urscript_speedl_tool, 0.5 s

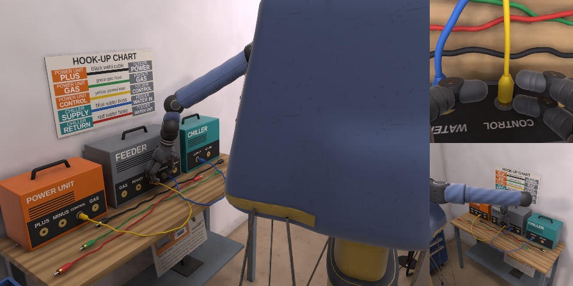R -264 649 1437, -26 97 3, -59 -13 -79, 28, tips 0 -26 159, 15 25 160, -15 24 160. Base. Camera 719, 0 31 95, 100 1 0

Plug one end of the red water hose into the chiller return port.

speedl(in_tool([0.024, -0.065, -0.052, 0.19, -0.26, 0.58]), a=5)
rq_move(207)
set_thumb([0.000, 0.000, 0.000])
set_index([0.000, 0.000, 0.000])
set_middle([0.000, 0.000, 0.000])
set_base([0.000, 0.000, 0.000])
